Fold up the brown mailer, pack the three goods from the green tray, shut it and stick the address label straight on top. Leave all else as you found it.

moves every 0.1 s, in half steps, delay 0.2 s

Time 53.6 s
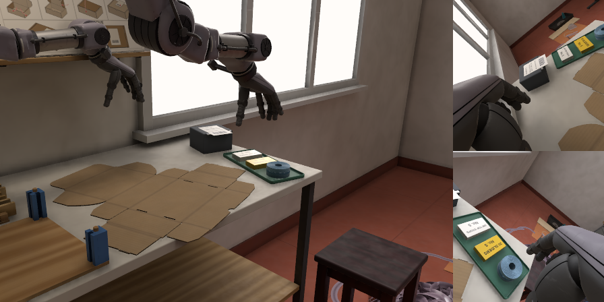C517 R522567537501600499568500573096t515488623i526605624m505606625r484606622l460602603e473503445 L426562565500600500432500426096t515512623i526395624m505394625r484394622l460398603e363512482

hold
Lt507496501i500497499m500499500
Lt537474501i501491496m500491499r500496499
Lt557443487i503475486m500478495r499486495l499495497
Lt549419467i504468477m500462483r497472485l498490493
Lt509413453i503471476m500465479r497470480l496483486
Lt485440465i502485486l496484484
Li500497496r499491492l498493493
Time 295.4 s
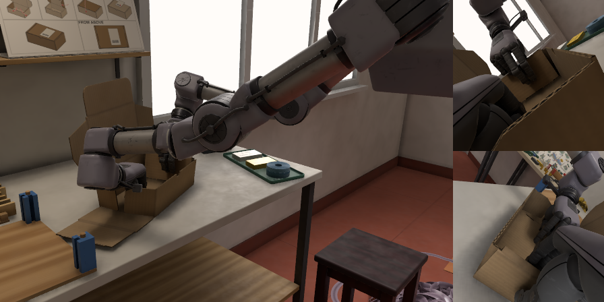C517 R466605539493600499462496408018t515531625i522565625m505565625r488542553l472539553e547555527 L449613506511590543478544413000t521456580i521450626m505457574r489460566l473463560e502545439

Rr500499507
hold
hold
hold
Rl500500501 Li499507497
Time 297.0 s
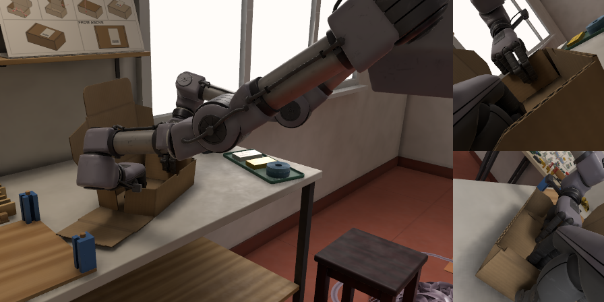C517 R467605539494600500462498407021t514530625i522566625m505566625r488543554l473538555e548556526 L449613506511590543478544413000t521456580i521450625m505457574r489460566l473463560e502546439

R525504499496502489500t501497500i500503500m500503500
R523502499496502491500t500497500i500503500m500503500
R518504500i500503500m500502500
Rm500501499
Ri500500499
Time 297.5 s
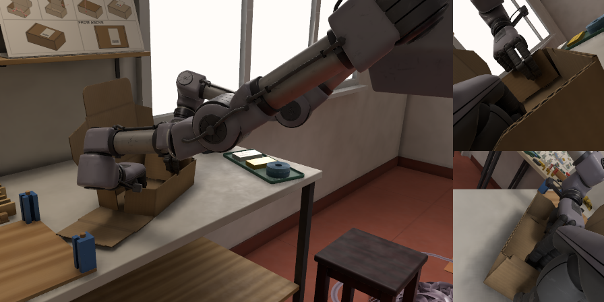C517 R471603538500600498461498408028t515527625i523570625m505571626r488542555l473538555e548557527 L449613506511590543478544413000t521456580i521450625m505457574r489460566l473463560e502545439

Rm500499499
R506508499501502496500t500497500i500501500m500501500r500499502l500500501
R505510497512502492500t500496500i500502500r500496504l500499502
R504512493525500489500r500499507l500499503
R503514488530500484500r500498508l500499503
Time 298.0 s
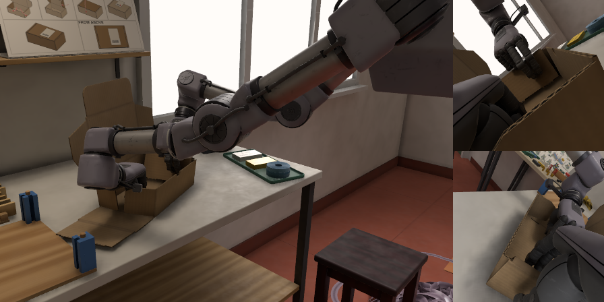C517 R471603538501600499461500408032t515525625i523572625m505573625r488542555l473538556e548556525 L449613506511590543478544413000t521456580i521450625m505457574r489460566l473463560e502545439

R503518488530500484500i500500501r500500512
R504534493532500484500i500499501r500500512
R507552495530500484500i500497500l500500501
R512548503519500488500r500501510
R510520510m500499501
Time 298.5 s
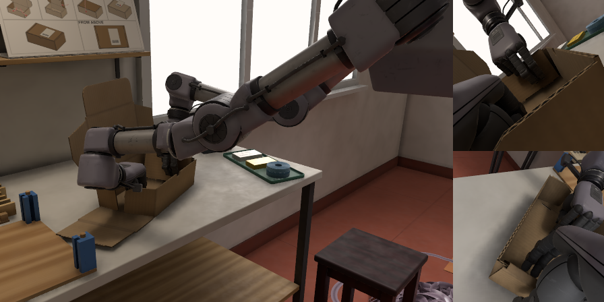C517 R470607537512596527463529412035t515523625i523573626m505573625r489540566l473537559e543553514 L449613506511590543478544413000t521456580i521450625m505457574r489460566l473463560e502545439

R510512508m500498500
R511512506500502498500t500502499i500501500m500499500r500499500
Rm500496500r500499496
R512512509t500501500m500495500
R512512509t500505499i500499500m500498499r500498496
Rt502522494i499491498m500492496r500499496l500501498
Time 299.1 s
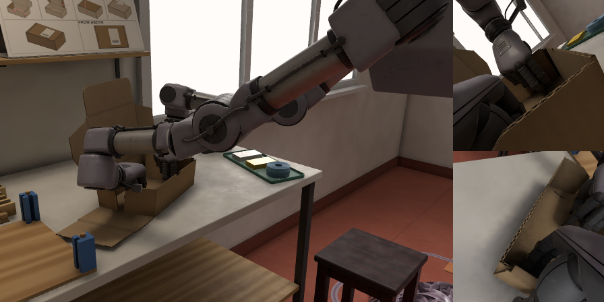C517 R470610537514594532464535414032t515523624i523570625m505570626r489542569l473537560e542553514 L449613506511590543478544413000t521456580i521449626m505457574r489460566l473463560e502545439

Rt504536486i499483495m500485493l500500497
Rt504536484i498481494m500481492r500499496
Rt504530487i498481494m500481493r500499496l500500498
Rt504530486r500500497l500500498 Li499508497
Ri499489496r500500497l500500498
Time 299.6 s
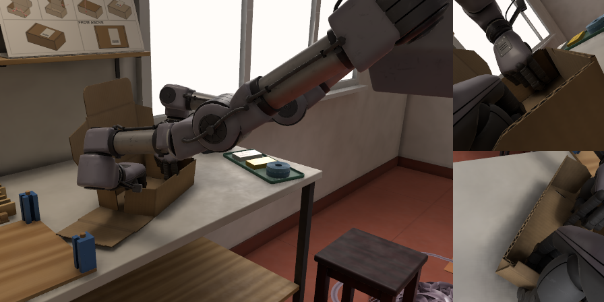C517 R471611538515593533465536414008t515536621i522559622m505561622r488542566l473538557e542553514 L449613506511590543478544413000t521456580i521450626m505457574r489460566l473463560e502545439

Rm500489495r500500497l500500498
Rr500500497l500500498
Rr500500497l500500498
Rr500500497l500500498
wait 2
Ri499489495r500500498l500500498
Li499508496
hold
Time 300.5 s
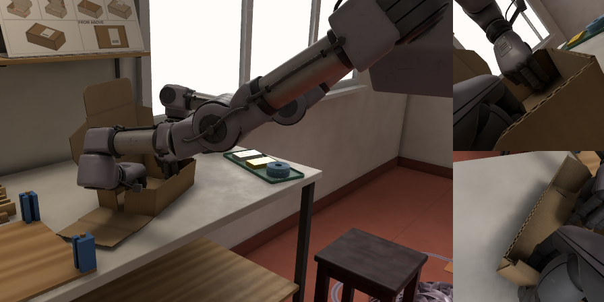C517 R471611538515593533465536414007t515537621i522558623m505560622r488545560l472541554e542553514 L449613506511590543478544413000t521456580i521450625m505457574r489460566l473463560e502545439

Rr500500498l500501498
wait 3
R504502499500500500500
hold
Rt504531485i499484494m500484494r500499499l500499499
hold
Rt502521492i499490497m500490496l500500499
Rt501505498i500498499m500498498r500501500l500501500 Li499507497
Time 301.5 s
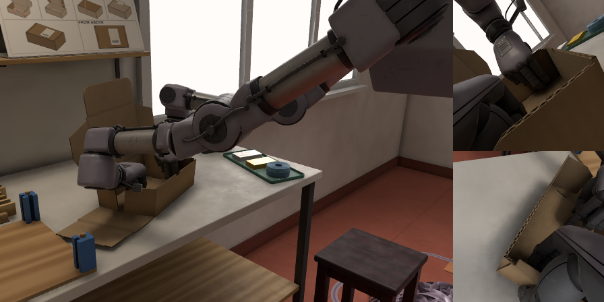C517 R471610538515593533465536413006t515537622i521558623m505560623r488545559l472541553e542553514 L449613506511590543478544413000t521456580i521450625m505457574r489460566l473463560e502545439

Rt500500499i500501499m500501499
Rt500500499i500501499m500501499
Rt500500499m500501500
Ri500500499m500501500r500499500 Li499506497
R506504501t500499500i500501500m500502500
R510506510500502498500
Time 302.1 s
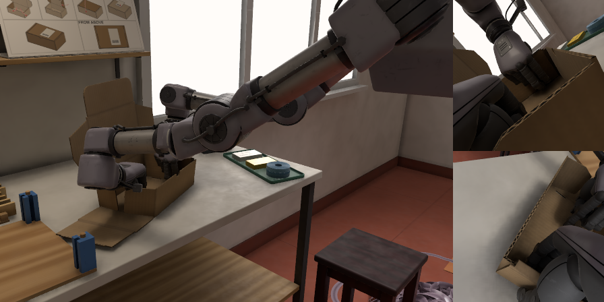C517 R471610538515593532465535413013t515534621i522562623m505563623r488546559l472542553e542553514 L449613506511590543478544413000t521456580i521450625m505457574r489460566l473463560e502545439

R513508515500504498500
R513508517l500499500
R512508513t500495503i500505502m500502502r501494507l501495507
R508510508t500497503i500502502m500500502 Li499509496
R507510504t500496502i500500502m500499502
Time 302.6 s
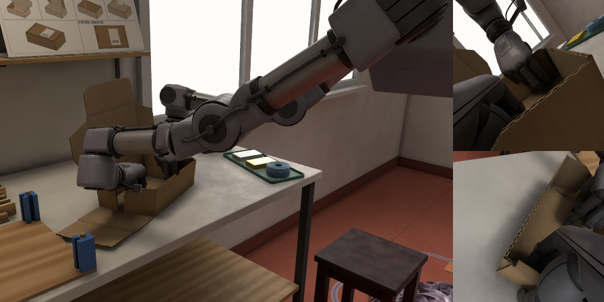C517 R471611538515593533464536414015t515533621i522563623m505564623r488546559l472542553e542553514 L448613506511590543478544413000t521456580i521448626m505457574r489460566l473463560e502545439

R509510504t501497501i500498501m500497501 Li499510496
Ri500496500m500496500
Ri500495500m500495500
Ri500495500m500495500
Ri500495500m500495500
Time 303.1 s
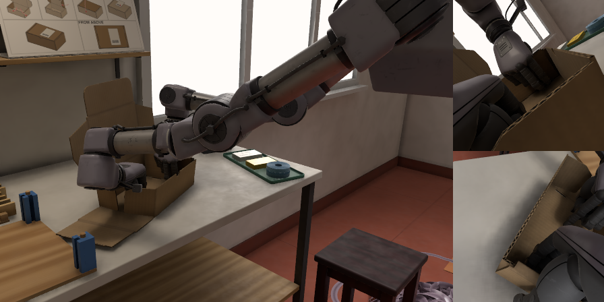C517 R471611538515593533464536414021t515526625i522562625m505562625r489541564l473537559e542553514 L449613506511590543478544413000t521456580i521449626m505457574r489460566l473463560e502545439

Rt500505499i500499499m500499499 Li499509496
Rt502521494i499491497m500492496r500499499l500500499
Rt504536486i499484493m500485492r500500497l500500497
Rt505538482i498479490m500480489
Rt504531485i498479489m500480488r500500497
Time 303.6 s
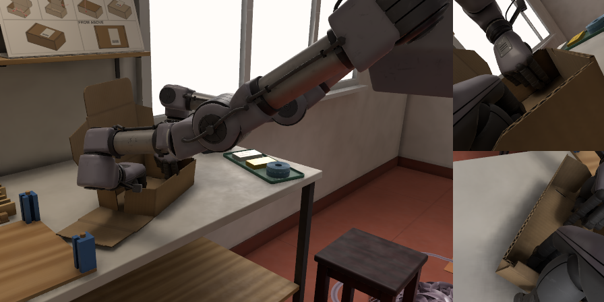C517 R471611538515593533464536414008t515534622i521558625m505559625r489541565l473538559e542553514 L449613506511590543478544413000t521456580i521450625m505457574r489460566l473463560e502545439

R506502499500500500500m500480488r500500497l500500498
Ri498480490r500500497
R504502501502502498500r500500497l500500498
hold
R504502499500500500500r500500497l500500498
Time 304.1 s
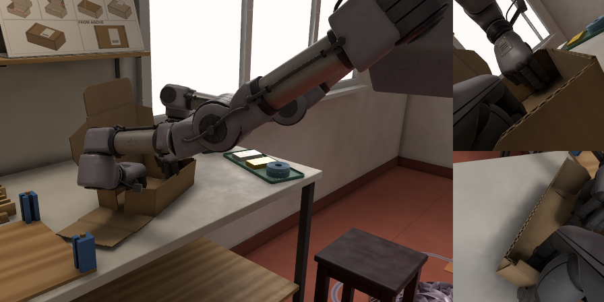C517 R471611538514594531465534413005t515536622i521556624m505558624r488543562l473538557e542553515 L449613506511590543478544413000t521456580i521451625m505457574r489460566l473463560e502545439

hold
Li499507497
Rr500500498l500501498
R504502499500500500500
hold
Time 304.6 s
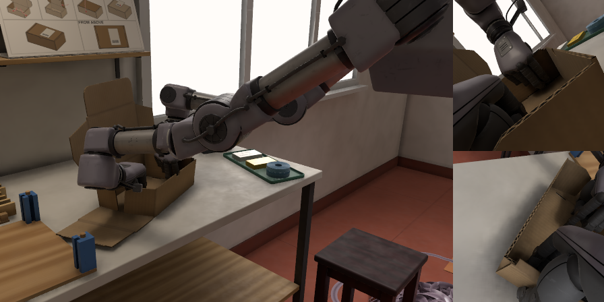C517 R471611538514594531466534412005t515536622i521556624m505557624r488544560l473539555e542553515 L449613506511590543478544413000t521456580i521451625m505457574r489460566l473463560e502545439

Rr500500498l500501498
hold
Rt504529486i498481491m500482489
Rt502515495i499491497m500491496r500499500 Li499506497
Rt500499500i500501500m500499500r500500501l500499501
Rm500501500
hold
Rt500500499i500500499m500501499
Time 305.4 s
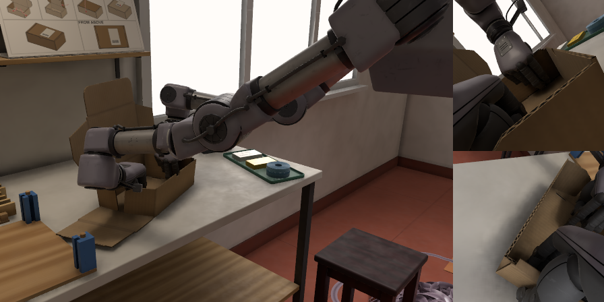C517 R471611538514594531466533412009t515534622i521558625m505559625r488545559l472540553e542553515 L449613506511590543478544413000t521456580i521450625m505457574r489460566l473463560e502545439

Rt500499500i500501500
Rt500497500i500503500m500504500
Rt500497500i500503500m500504500 Li499506497
R504496499500504500500t500497500 Li499505497
R508484502498508500500i500502500m500501500
R507474504494506501500t500501500m500499500
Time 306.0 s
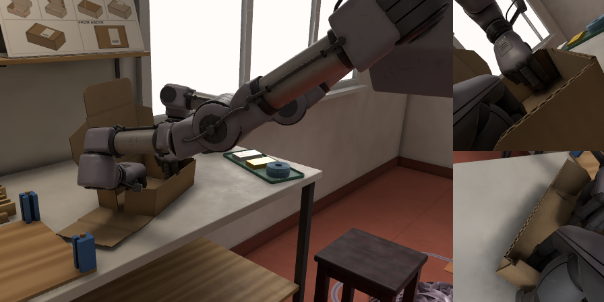C517 R471610538514594531465534413018t515530622i522562625m505564625r488545559l472540553e542553514 L449613506511590543478544413000t521456580i521450625m505457574r489460566l473463560e502545439

R505470503493502505500i500499499r500499499
R505476505489500506500
R505490505480500508500m500497499
R505496507475500511500i500498500
R507500508473500511500m500497499
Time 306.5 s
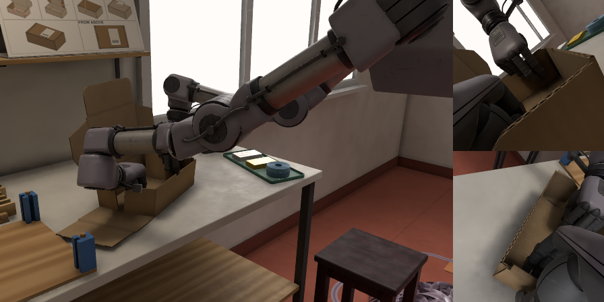C517 R471604538511597521462524411017t515531622i522563624m505564625r488544558l472540553e544554517 L449613506511590543478544413000t521456580i521449626m505457574r489460566l473463560e502545439

R507502508473502511500r500500501
R508504510473502511500t500499501i500502501m500499500r500498503l500499502 Li499507497
R510508510480500508500t500498502i500503501m500501500r501495508l501498506
R510514510t500499502
R510518510496502499500t500502501
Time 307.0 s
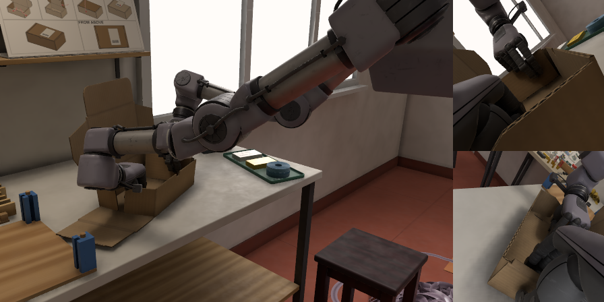C517 R471603538501600500461501408019t515531623i522564625m505564625r488544559l473539555e548557526 L449613506511590543478544413000t521456580i521449626m505457574r489460566l473463560e502545439

Rt500504501m500499500 Li499508497
Rt500505500
Rt500505500
Rt501509497i500495499m500494498r500499504
Rt503524490i499487496m500487494r500499502l500500498 Li499508496
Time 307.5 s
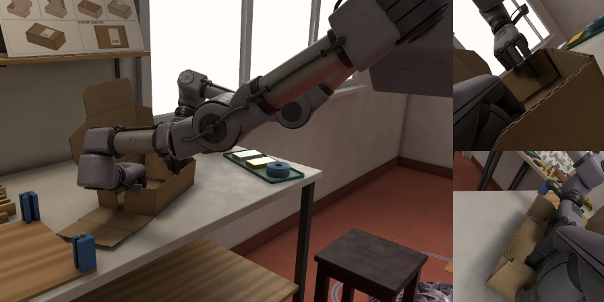C517 R471603538498600499462498407019t515533625i522566626m505567626r488541562l473537559e549557526 L449613506511590543478544413000t521456580i521449626m505457574r489460566l473463560e502545439

Rt505537481i498479493m500480491r500500499
Rt506539478i498481492m500482491r500500499l500500497 Li499509496
Rt506538479i499485494m500486494r500500499
R511522505t504532484i499490496m500491496l500500498
R511532505t504527487i499493497m500493497r500499499l500500498
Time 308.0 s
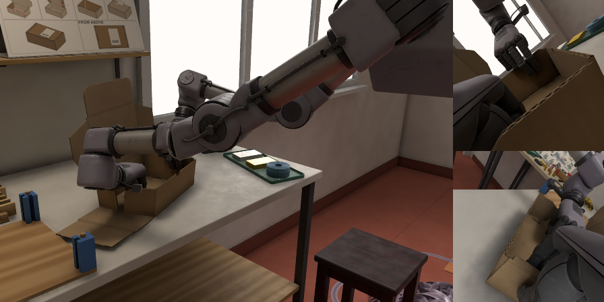C517 R471603539499600500463499407003t515538623i521556623m505556622r488546560l473538556e549557526 L449613506511590543478544413000t521456580i521449626m505457574r489460566l473463560e502545439

R513542505t503524490i500495498m500495498l500500498
R516548503t503521491i500496498m500496498l500501498
Rt502520492i500497499m500497499l500501498
Rt502519493i500498499m500498499l500501498
R518544504t501518494r500499499
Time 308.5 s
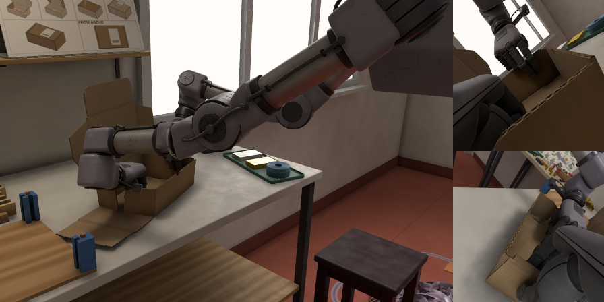C517 R470604538497600501463500407004t516537623i521556623m505556622r488546559l473538553e549557526 L449613506511590543478544413000t521456580i521450625m505457574r489460566l473463560e502545439

Rt501517494m500499500l500501499
Ri500499500l500501499
R517542506l500501499
Rt501517494r500498499l500501499
hold
hold
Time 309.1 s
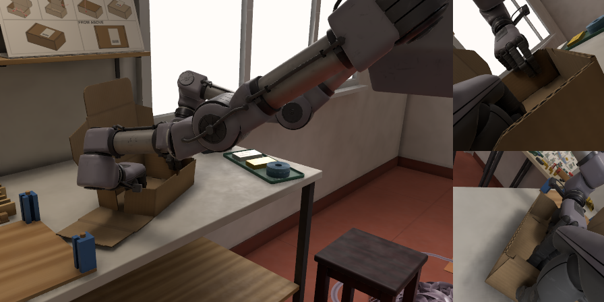C517 R470604538497600501463500407006t516536624i521556623m505557623r488546559l472540551e549558525 L449613506511590543478544413000t521456580i521450625m505457574r489460566l473463560e502545439

Rt501514496i500500501m500501500
Rt501512496i500501500
Rt501511497i500501500m500501500
R519544506t501510497i500501500m500501501r500499499
hold
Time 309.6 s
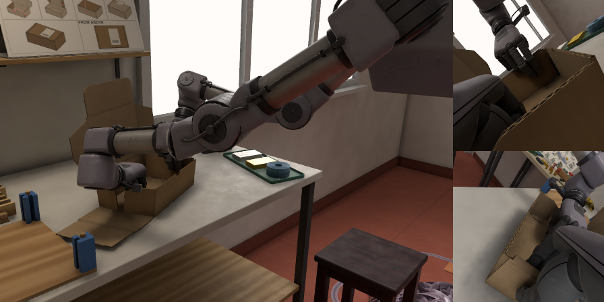C517 R470604538497600501463500407009t515534624i521558624m505559623r488545558l472540551e549558525 L449613506511590543478544413000t521456580i521450625m505457574r489460566l473463560e502545439

Rt501510497r500499499
Rr500498499
Rt500510498
R520542511i500500501l500500501
Ri500501500
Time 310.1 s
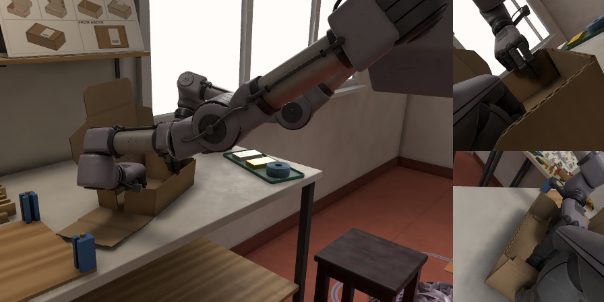C517 R470604538497600501463500407013t515532624i522560624m505560624r488544556l472540551e549558525 L449613506511590543478544413000t521456580i521450626m505457574r489460566l473463560e502545439

Rr500499501 Li499509496
Rt501510497m500501500
R522542511t501510498r500498502l500499501
R522544511t501509498
R522546513r500498503l500499501
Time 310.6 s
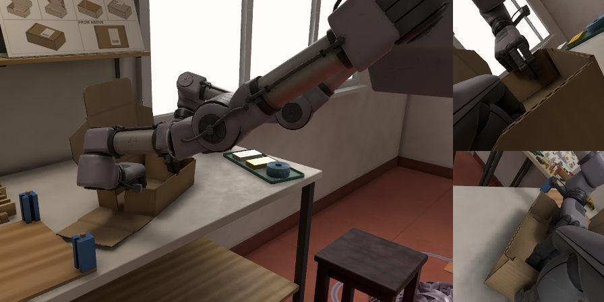C517 R470605537497600501463500407015t515531625i522561624m505561624r488544555l472540552e549558525 L449613506511590543478544413000t521456580i521449626m505457574r489460566l473463560e502545439

Rr500498504l500500501 Li499510496
R522546513l500500501
Rt500509498l500500501
hold
Rr500498505l500499501
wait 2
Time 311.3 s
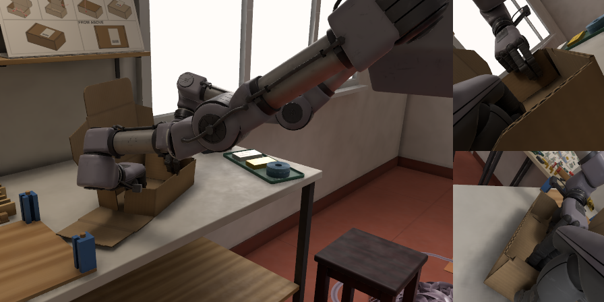C517 R470605537496600501463500407016t515530625i522561624m505562624r488543555l473538554e549558525 L449613506511590543478544413000t521456580i521449626m505457574r489460566l473463560e502545439

hold
hold
R522544513
Li499511495
Li499511495
R522546513
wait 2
R523532509496504491500t500505499i500500501r500500503
R525520506501502494500t500501500i500500501r500500501
R524518503t500499500i500500499m500500499
R520518502t500498500i500500499m500501500
R515514505493502494500t500497500i500501499m500501500
R510508508491502494500i500501500m500501500 L513530488
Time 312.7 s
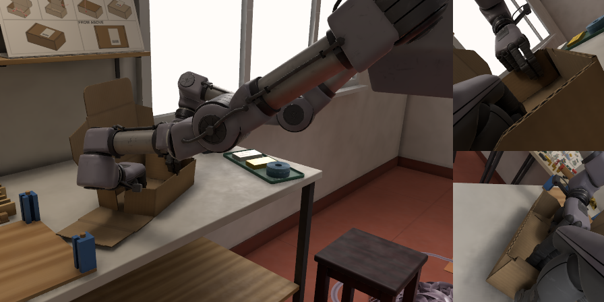C517 R471605538497600504463502407017t515531625i522563625m505563624r488544556l473538554e550559524 L449613506511590543478544413000t521456580i521450625m505457574r489460566l473463560e502546439

R508504512491502494500t500495500i500504500m500504500
R503500513493502496500i500504500m500504500
R504502511495502497500
Rm500500499 Li499509496
R505506503r500499500
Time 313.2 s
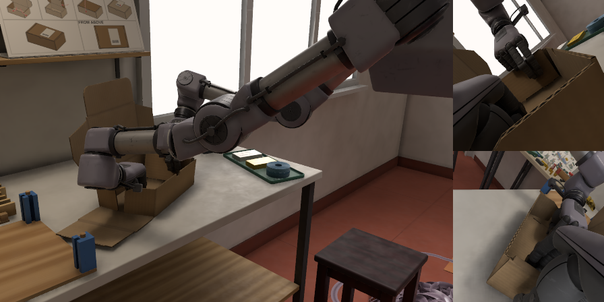C517 R471603539500600499463499407029t515525625i522569625m505569625r488543556l473538554e548556527 L449613506511590543478544413000t521456580i521451625m505457574r489460566l473463560e503546439

Ri500498499m500498499
R505506503500502498500t500497500i500501500m500501500r500498502l500500501 Li499508496
R504510499512502492500i500503500m500502500r500496506l500499503
R501512494525502487500t500498499i500503500m500502500r500498506l500499504
R500514490530500486500t500500499i500502500m500501500r500498506 Li499507497
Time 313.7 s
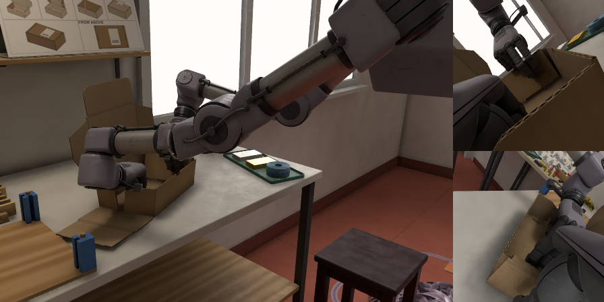C517 R471603539501600500463500407032t515523625i523571625m505571625r488542557l473538555e547556526 L449613507511590543478544413000t521456580i521451625m505457574r489460566l473463560e502546439

R503520488530500484500m500501500r500498507l500500502
R506538491530502484500i500499500r500500509
R508554493528500486500r500501511l500500501 Li499506497
R514548501517500489500i500498500m500499500
R514526509r500500509
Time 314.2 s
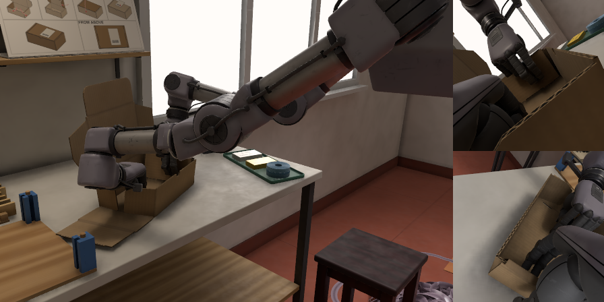C517 R469608538512595530464532412035t515523624i523572625m505573625r489540564l473538559e542553515 L449613506511590543478544413000t521456580i521450625m505457574r489460566l473463560e503546439

Rt500499501i500501501m500500501r500499502
R508508508i500498501m500497501r500499498
R510510508t500499500i500497500m500496500r500499496
Ri500496500m500495500
R510510510i500496500m500495500
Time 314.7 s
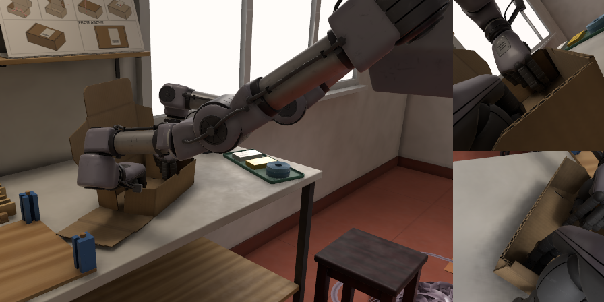C517 R470610538514594532465535413033t514522625i522569625m505571625r489541570l473537559e542552514 L449613506511590543478544413000t521456580i521449626m505457574r489460566l473463560e502546439

Ri500497501m500496501 Li499509496
Ri500497500m500496500
Ri500496500m500495500
Ri500496500m500495500
Ri500497500m500495500
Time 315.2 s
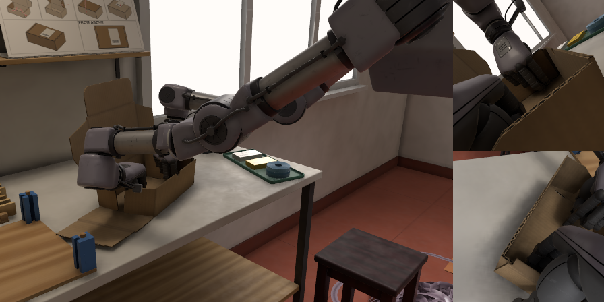C517 R470611538514594532465535413026t514522624i522563625m505563625r489541568l473538559e542552515 L449613506511590543478544413000t521456580i521449626m505457574r489460566l473463560e502546439

R509504506500502500500i500496500m500499500
Rt501511498i500496499m500495498r500499498 Li499509496
Rt503527493i499489496m500488494r500500497l500500498
Rt504539484i499482492m500481490 Li499509496
Ri498480490m500480488r500500497l500500497
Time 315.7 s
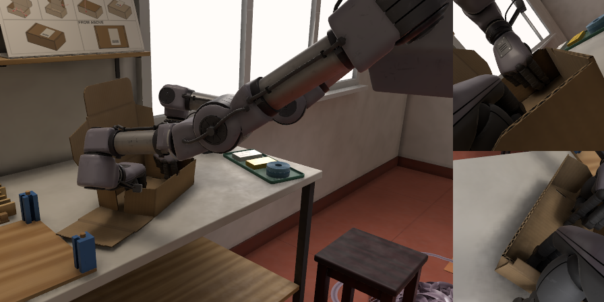C517 R470611538514593533465536413016t515528623i521559625m505559625r489541567l473538559e542552515 L449613506511590543478544413000t521456580i521449626m505457574r489460566l473463560e502546439

Rt503528487i498478490m500477488r500500497 Li499509496
Rl500500498 Li499509496
Rr500500497l500500498
Rm500478487r500500497l500500498
hold
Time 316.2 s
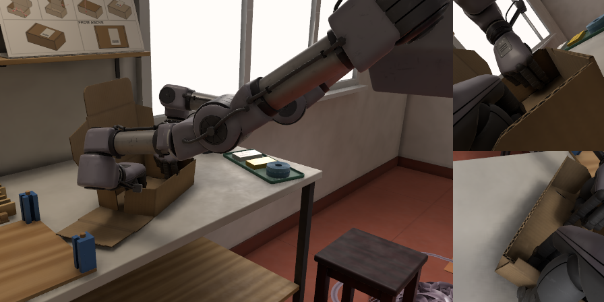C517 R470611538514594531465534413006t515536622i521556624m505558625r488542564l473538556e542553515 L449613506511590543478544413000t521456580i521450626m505457574r489460566l473463560e502546439

Rt504529486r500500497l500500498
hold
hold
Rr500501497l500501498 Li499510496
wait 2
R506502499500500500500r500499498l500501498
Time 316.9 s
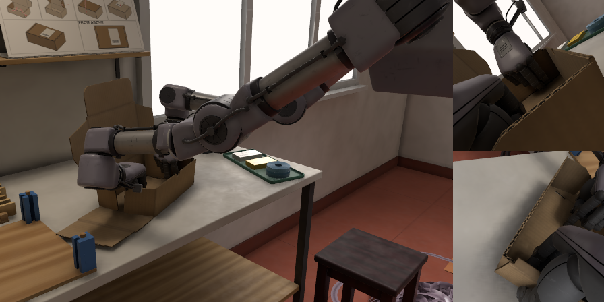C517 R470611538514594531465534413006t515536622i521556625m505557625r488545559l472540554e542553515 L449613506511590543478544413000t521456580i521450625m505457574r489460566l473463560e502546439

hold
hold
R506502501
R505502497500500500500 Li499508496
hold
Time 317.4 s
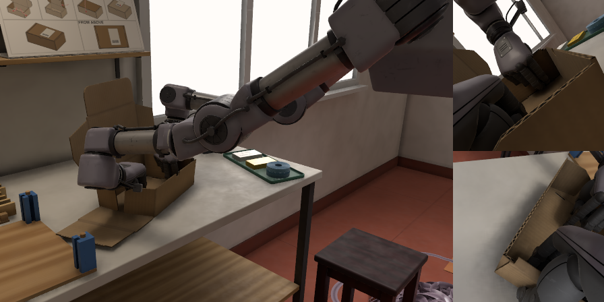C517 R470611538513594530466533412005t515536622i521555624m505557625r488544558l472541552e542553515 L449613506511590543478544413000t521456580i521451625m505457574r489460566l473463560e502546439

hold
Li499507497
R505502497500500500500
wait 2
Li499507497
Rt503524490i499484493m500483490l500500499 Li499506497
Rt501510497i500494498m500493497
Rt500499500i500501500m500501500r500500501l500500501
Rr500500501l500500501
Rm500501500r500501500 Li499506497
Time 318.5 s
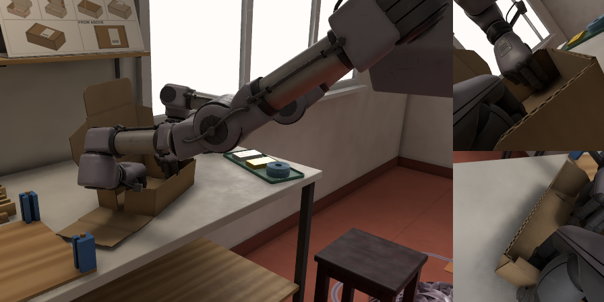C517 R470611538513595529467532411006t515534622i521556625m505556625r488544558l472541551e542552515 L449613506511590543478544413000t521456580i521451625m505457574r489460566l473463560e502546439

Rt500500499i500500499r500500499 Li499505497
Rt500498500i500502500m500502500
Rt500495501i501506500m500507500r500498502l500499502
Rt500494502i501508501m500508500r500498503l501498504
Rt500494502r501496506l501498505
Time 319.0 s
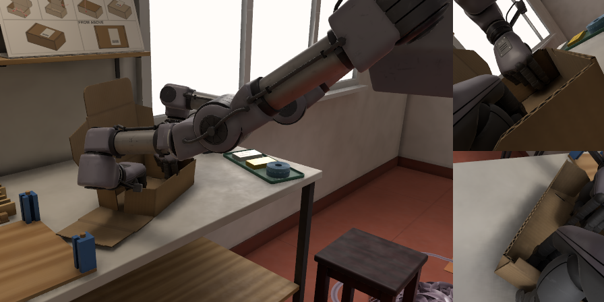C517 R470611538513595529466532411015t515531622i522560625m505561625r488544558l472540552e542553515 L449613506511590543478544413000t521456580i521450625m505457574r489460566l473463560e502546439

R506502499t500496502m500502500r500497505l500498505 Li499505498
R507492504502504498500t500497501r500498505
R508480508500506498500t500501500i500501500r500498506
R507472508496502501500t500504500r500498503l500500501
R505468507493502505500r500498501
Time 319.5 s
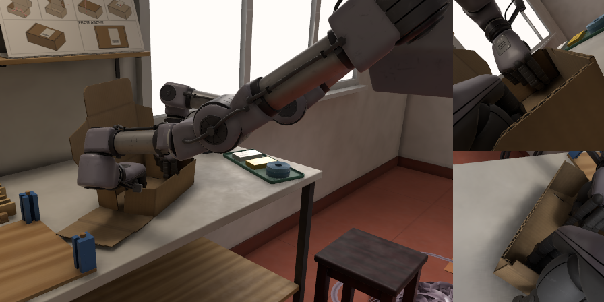C517 R470609538514594530465533412027t515524625i522566625m505566625r489541567l473538559e542553515 L449613506511590543478544413000t521456580i521449626m505457574r489460566l473463560e502546438

R507478508484502507500t500503500m500499500r500499500
R508494510478500507500r500499499 Li499507497
R510502512476500509500i500499500
R511502515473502511500
R512504519473504511500r500499498
